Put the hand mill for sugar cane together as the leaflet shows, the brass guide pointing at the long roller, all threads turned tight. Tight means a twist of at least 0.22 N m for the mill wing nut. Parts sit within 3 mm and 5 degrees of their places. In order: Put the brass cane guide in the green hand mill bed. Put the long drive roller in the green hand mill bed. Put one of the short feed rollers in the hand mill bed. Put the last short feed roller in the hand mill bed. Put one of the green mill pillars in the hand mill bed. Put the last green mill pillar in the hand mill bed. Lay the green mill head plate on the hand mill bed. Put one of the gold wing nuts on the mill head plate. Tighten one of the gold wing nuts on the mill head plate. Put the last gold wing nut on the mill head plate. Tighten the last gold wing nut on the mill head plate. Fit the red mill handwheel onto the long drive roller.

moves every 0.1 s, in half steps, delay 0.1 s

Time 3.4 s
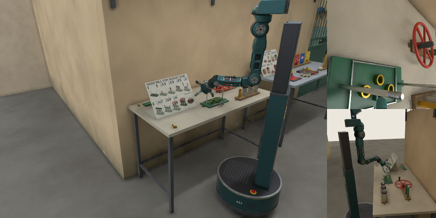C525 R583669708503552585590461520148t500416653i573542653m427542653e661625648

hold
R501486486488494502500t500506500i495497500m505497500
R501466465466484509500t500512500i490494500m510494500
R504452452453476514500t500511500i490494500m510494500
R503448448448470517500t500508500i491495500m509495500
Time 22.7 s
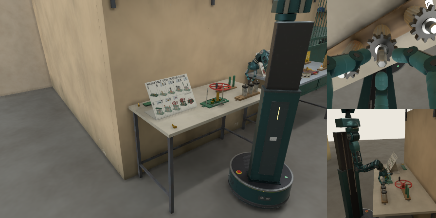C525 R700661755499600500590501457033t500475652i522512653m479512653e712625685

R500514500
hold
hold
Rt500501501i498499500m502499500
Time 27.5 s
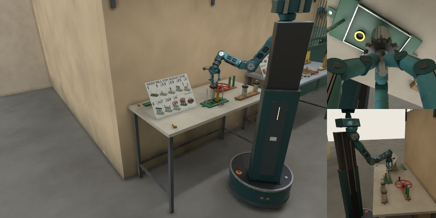C525 R604656721500600501582500557006t500489651i510506652m490506652e674613697

hold
hold
hold
hold
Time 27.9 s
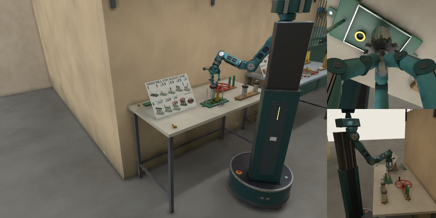C525 R604656721500600501582500557006t500489651i510506652m490506652e674614697

R502492499
hold
hold
hold
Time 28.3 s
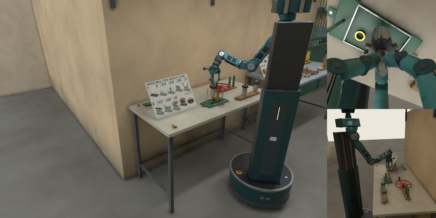C525 R604656721500600501582500557006t500489651i510506652m490506652e674614697

R509500491
R515506482499500498500
R514506483
R507502492
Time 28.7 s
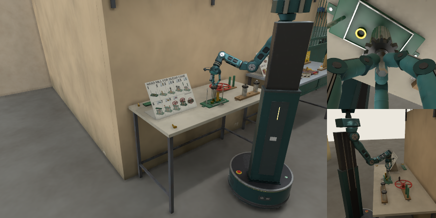C525 R606658718501600501582499557006t500489651i510506652m490506652e675615696

R502502499
R501504502
R501508502
R500508500
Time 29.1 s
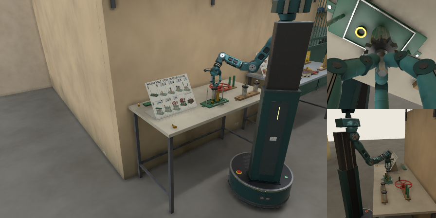C525 R606660718501600501582499557006t500489651i510506652m490506652e676615695

R502510499
R502512499
hold
hold
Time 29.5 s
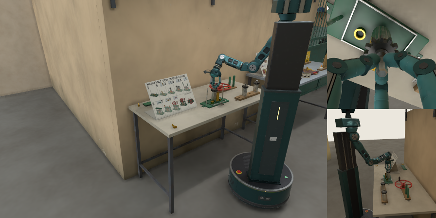C525 R606663718500600501582499557006t500489651i510506652m490506652e677615695

hold
R500502500t500517491i476486483m524487483
R500500500t500506497i491495495m509495495
Rt500499500i501500500m499500500
Rt500499500
Rt500499500i501501500m499501500
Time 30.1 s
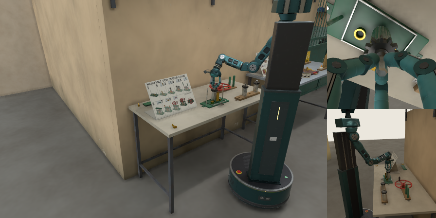C525 R606662718500600501582499557010t500487652i512507652m488507652e677615695

Rt500498499i501501499m499501499
R502500499t500494500i505503500m495503500
Rt500492500i507504500m492504500
Rt500494501m494503501
Rt500499500i502501500m498501500
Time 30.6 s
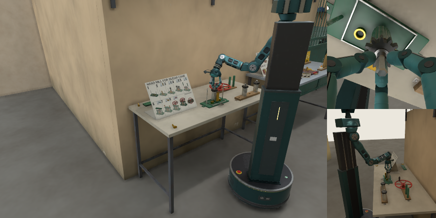C525 R606663718500600501582499557021t500481652i516509652m484509652e677615695

R500488500t500496500i503502500m497502500
R500466500t500496500
R504448503502504504500
R508438507504508507500
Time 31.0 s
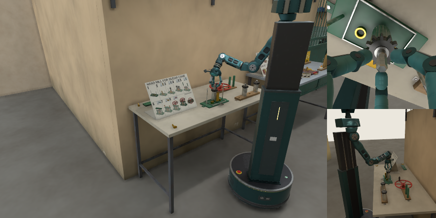C525 R606659718500600501582499557031t500476652i520512652m479512652e676615695

R528446519509516520500
R554466537517524539500
R572488545522530552500
R578504546525530555500
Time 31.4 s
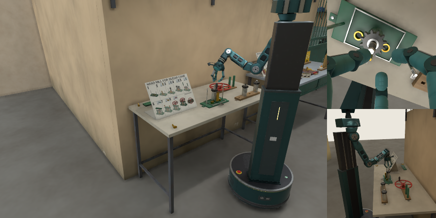C525 R611649723485598509588510547033t500475652i521512652m478512652e686620692

R581514544529530553500
R581518540531530553500
R590520540527534545500
R606520540516540530500
